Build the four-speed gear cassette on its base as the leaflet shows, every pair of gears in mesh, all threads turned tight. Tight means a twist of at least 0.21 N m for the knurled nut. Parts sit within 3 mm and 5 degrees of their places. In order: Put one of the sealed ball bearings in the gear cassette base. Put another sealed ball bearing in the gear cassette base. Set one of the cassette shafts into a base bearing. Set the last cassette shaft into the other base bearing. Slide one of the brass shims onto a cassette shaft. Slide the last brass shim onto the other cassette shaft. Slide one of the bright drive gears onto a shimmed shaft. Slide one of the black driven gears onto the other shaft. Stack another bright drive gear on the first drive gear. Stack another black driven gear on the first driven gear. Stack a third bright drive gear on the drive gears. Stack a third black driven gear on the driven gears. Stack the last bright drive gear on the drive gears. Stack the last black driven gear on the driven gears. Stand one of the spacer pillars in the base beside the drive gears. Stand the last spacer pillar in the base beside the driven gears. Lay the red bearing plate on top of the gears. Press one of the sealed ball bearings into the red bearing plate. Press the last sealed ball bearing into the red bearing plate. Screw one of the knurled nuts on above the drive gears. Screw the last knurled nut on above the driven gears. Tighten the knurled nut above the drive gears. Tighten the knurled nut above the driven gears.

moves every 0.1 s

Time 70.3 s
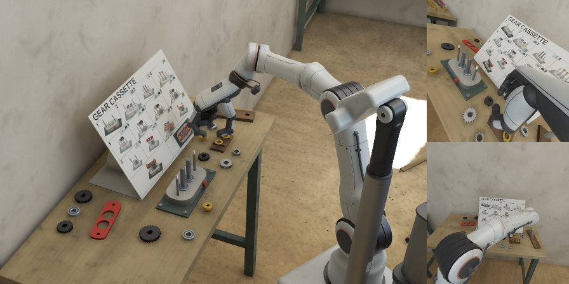C538 R500795631498599483400497494014t525541654i525592656m509562605r486557593l470555584e581713557

R517527535495499499500r500500501
R513530528496500500500
R507524515498500500500
R503516505
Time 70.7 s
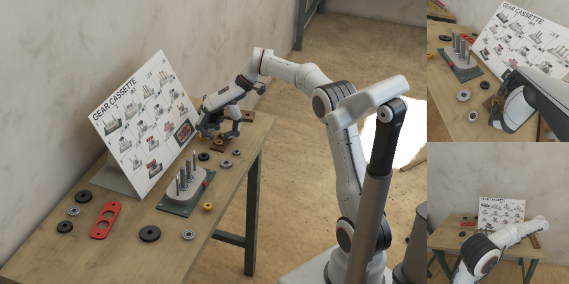C538 R504806641499597477400497494014t525541654i525592656m509562605r486557594l470555584e578720571

R501507499
R500502498
hold
R500499499500500500500
hold
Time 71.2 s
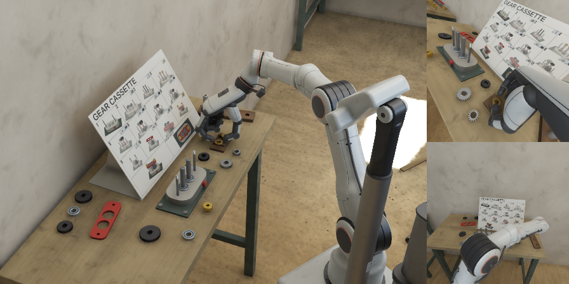C538 R504808641499597477400497494014t525541654i525592656m509562605r486557594l470555584e578721571

hold
hold
R501502499t500505500i500496500
R501505499
R501504499i501496500
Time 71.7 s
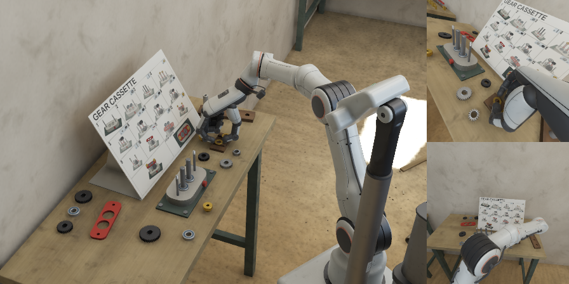C538 R504809641499597477400497494009t525545654i525589656m509562605r486557594l470555584e578721571

Rt500502500i501495500
hold
Rt500498500i499500500
Rt500501499i500498499m500500499r500500499
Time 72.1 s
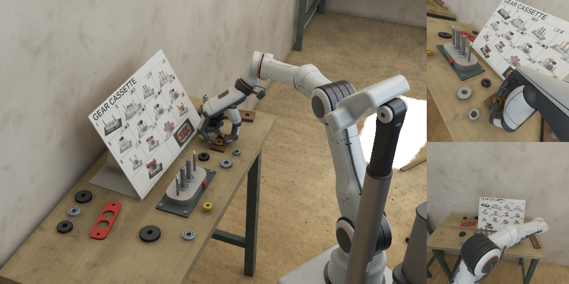C538 R504809641499597477400497494008t525545654i525586657m509562605r486557594l470555584e578721571

R501499500t500505498i501494497m500500496r500500496l500501497
R501498500t500508498i501492497m500499495l501500496
Rm500500495r500500496l501501496
R500498499t501508497m500500495r499500496l501501496
